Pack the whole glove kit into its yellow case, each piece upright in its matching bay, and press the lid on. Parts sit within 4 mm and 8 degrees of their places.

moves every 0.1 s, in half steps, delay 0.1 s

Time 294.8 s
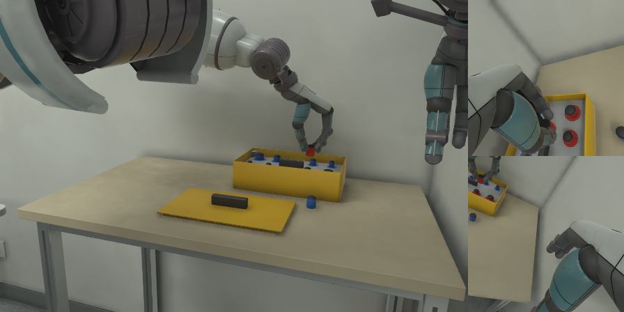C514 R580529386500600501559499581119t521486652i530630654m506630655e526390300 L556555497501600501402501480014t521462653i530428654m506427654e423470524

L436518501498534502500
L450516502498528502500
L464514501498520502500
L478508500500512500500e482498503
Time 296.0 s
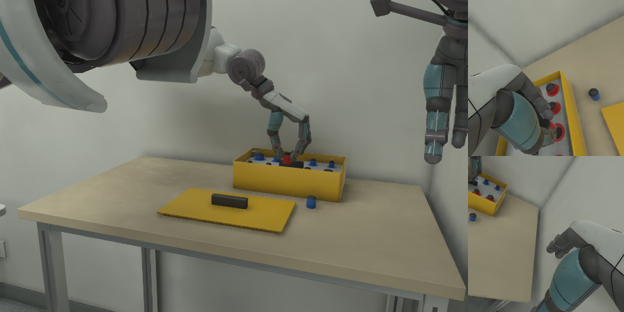C514 R580529386500600501559499581119t521486652i530630654m506630655e526390300 L540560497501600502400501508014t521462653i530428654m506427654e408473528

L500530500
L500524502e504508500
L500518502t502484495i500509497
L500518500
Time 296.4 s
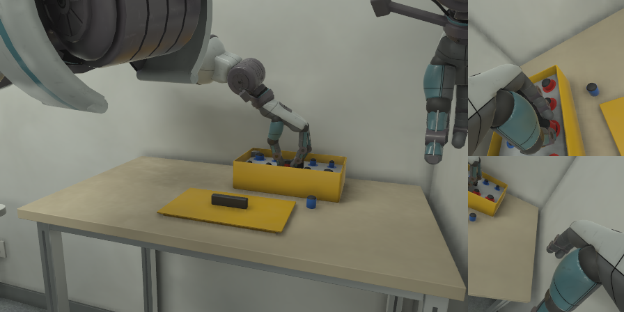C514 R580529386500600501559499581119t521486652i530630654m506630655e526390300 L541567497502600504400502508014t521462653i530428654m506427654e409476528

hold
L500504500
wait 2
Lt501492498i499505498m500503498
Lt500500501i500501500m500501500
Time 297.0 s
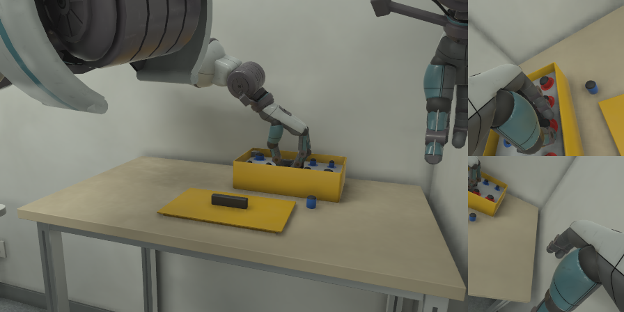C514 R580529386500600501559499581119t521486652i530630654m506630655e526390300 L540569497502600504400502508014t522461653i530428654m506426655e410477528

Lt500501500i500499500m500499500
hold
Lt500500499i500499500m500499500
Li500499500m500499500
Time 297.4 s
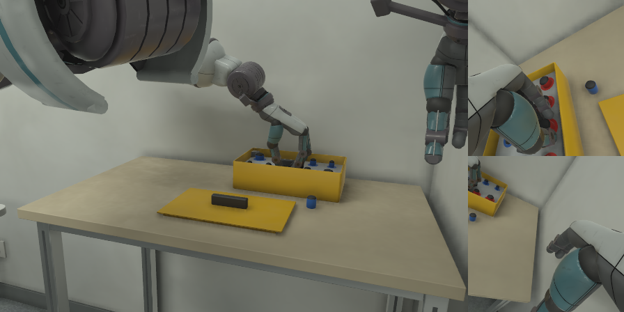C514 R580529386500600501559499581119t521486652i530630654m506630655e526390300 L540569497502600504400502508017t521463653i530426655m506425655e410477528

Lt500504500i500494500m500494500
Lt500508500i500488499m500489499
Lt500506500i500491500m500492500
Lt500502500
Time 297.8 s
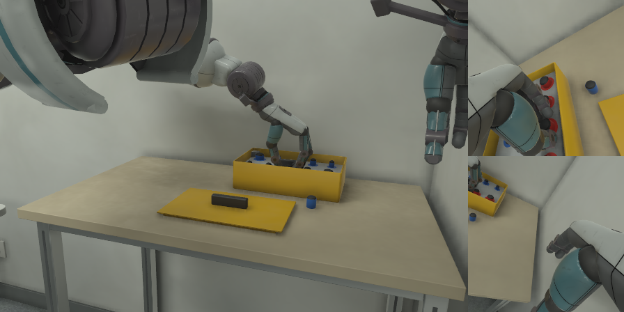C514 R580529386500600501559499581119t521486652i530630654m506630655e526390300 L540569497502600504400502508023t521466653i530423654m506421655e410477528

Lt500499500
Lt500498500m500501500
L500494500
L500484500
L502472496
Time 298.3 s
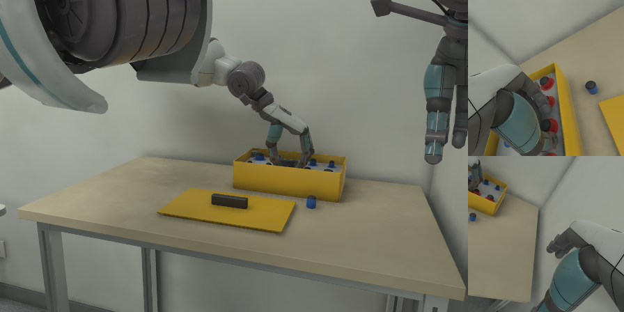C514 R580529386500600501559499581119t521486652i530630654m506630655e526390300 L541568497502600504400502508032t521468653i530415655m506416655e410477528

L503462490
L510458475500498500500e510470495
L517460455498494502500
L527470432498492502500
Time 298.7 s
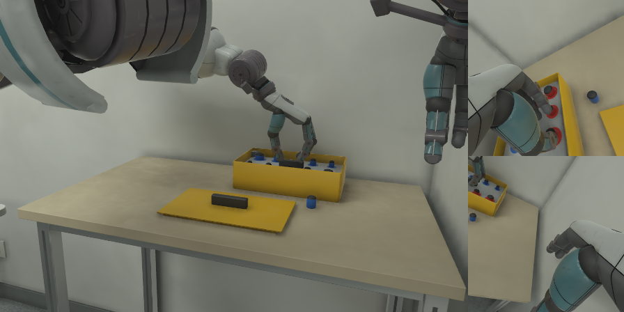C514 R579529386500600501559499581119t521486652i530630654m506630655e526390300 L542560493502600504400502507032t521468653i530415655m506416655e410473528

L532484414498490502500
L533502412498490502500e563504485
L528520422498490502500e561512485
L521538439498492500500e553526486
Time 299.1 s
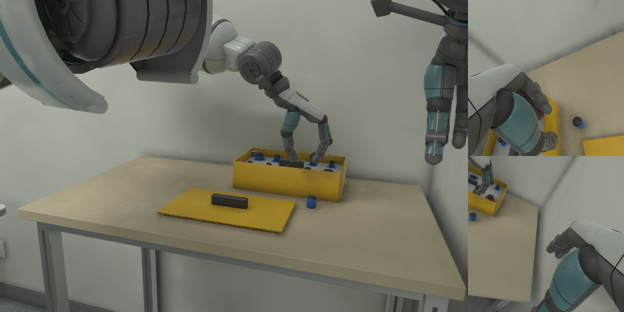C514 R580529386500600501559499581119t521486652i530630654m506630655e526390300 L547558478501600502400501501032t521468653i530415655m506416655e421471525

L515548459498494500500
L510550475
L505544488
L500526496
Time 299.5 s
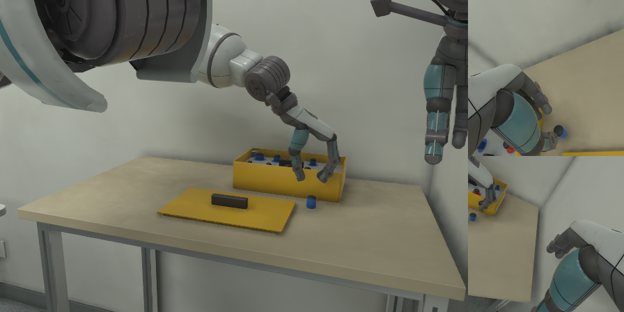C514 R580529386500600501559499581119t521486652i530630654m506630655e526390300 L551567468500600501400500496032t521468653i530415655m506416655e429477523

L498510500
hold
hold
hold
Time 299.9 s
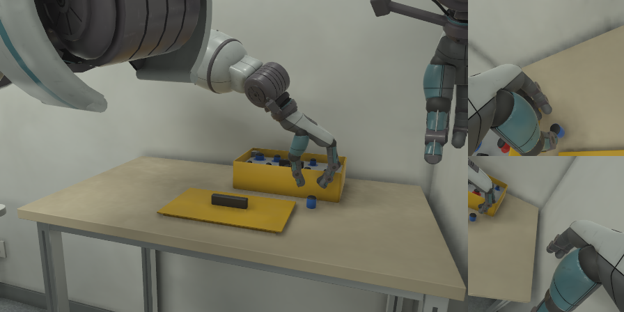C514 R580529386500600501559499581119t521486652i530630654m506630655e526390300 L551570468500600501400500496032t521468653i530415655m506416655e430480523

L502514498t500502500i499499500m500498500
L502526498498500500500e506516498
L500538498e506522498
L500542502i500499500e506526498
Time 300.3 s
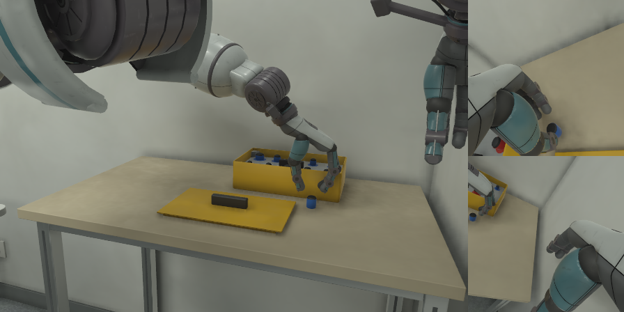C514 R580529386500600501559499581119t521486652i530630654m506630655e526390300 L551573468500600500400500497035t521470653i530415655m506414655e430482523

L500538500
L500528500
L500512500
L500506500
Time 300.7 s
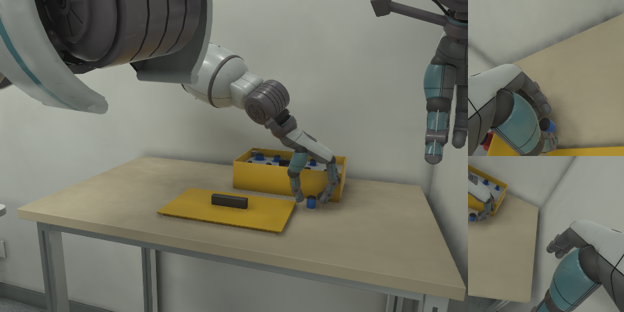C514 R580529386500600501559499581119t521486652i530630654m506630655e526390300 L551580468500600500400500497036t521470653i530414655m506414655e431487523

hold
L500500500
Lt500499500i500502500m500502500
Lt500496500i500505500m500505500
Lm500505500
Lt500496500i500505500m500505500
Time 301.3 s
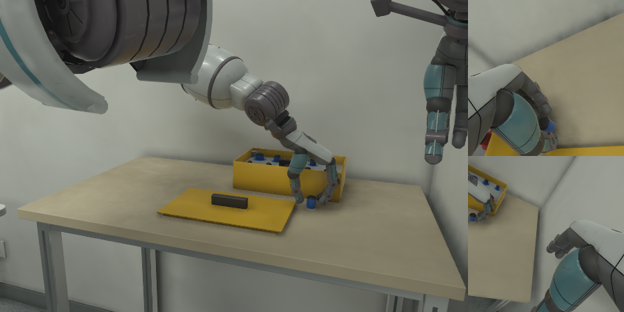C514 R580529386500600501559499581119t521486652i530630654m506630655e526390300 L551581468500600500400500497032t521469653i530416655m506416655e431488523

Lt500497500i500505500m500505500
Lt500497500i500505500m500505500
Lt500497501i500505500m500505500
Lt500497500i500505500m500505500
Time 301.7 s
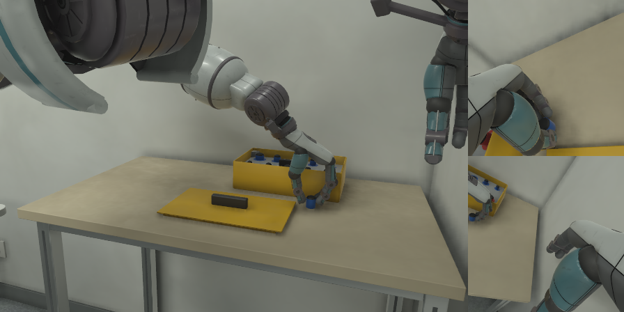C514 R580529386500600501559499581119t521486652i530630654m506630655e526390300 L551581468500600500400500497022t522464653i530422655m506423655e431488523

Lt500496500i500505500m500506500
Lt500500499i500506500m500500499
Lt500495499i500502499m500502499
Lt501488497i500505498m500503498
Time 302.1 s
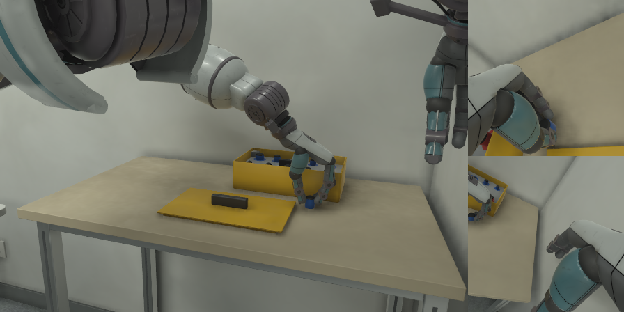C514 R580529386500600501559499581119t521486652i530630654m506630655e526390300 L551581468500600500400500497016t522463654i530427655m506426655e431487523

Lt501483496i500507497m500505498
Lt501488497i500506498
L500498500i500507497
L500490500
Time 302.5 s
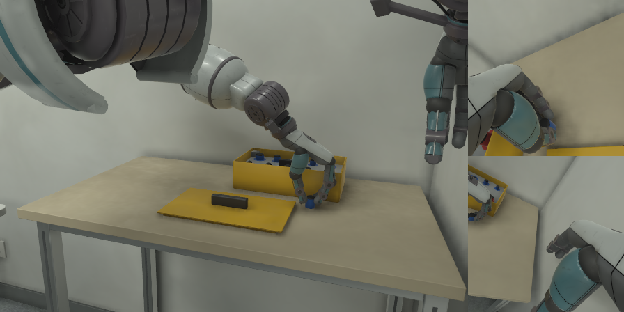C514 R580529386500600501559499581119t521486652i530630654m506630655e526390300 L551581468500600500400500497014t522461653i530427655m506426655e431488523

L500478500
L500462500
L500448502e496460500
L499432508e490446501
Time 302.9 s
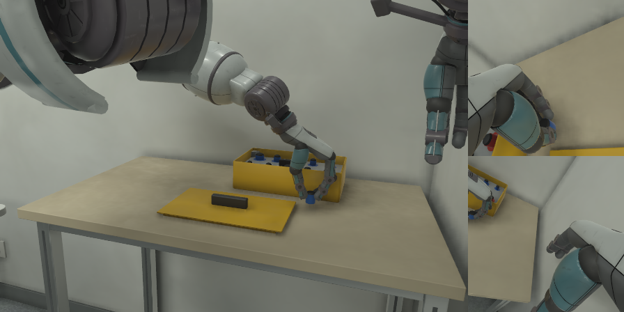C514 R580529386500600501559499581119t521486652i530630654m506630655e526390300 L551576468500600500400500497014t522461653i530428654m506426655e431485523

L499422516e486442501
L497426534500502500500e478446502
L498432556500504500500
L496452580500506500500t500488497i499507498m501505498
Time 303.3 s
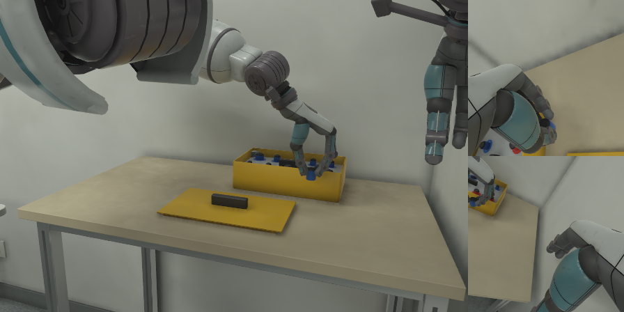C514 R580529386500600501559499581119t521486652i530630654m506630655e526390300 L551562471501600500400501497014t522461653i530428654m506426655e427474523

L495470596498506500500i499506498
L496486608498506502500t500487497i499507498m500506498e459496511
L496498612500508500500t501485496i500509497e465504509
L496510610500508500500t501484495i500510497m500507497
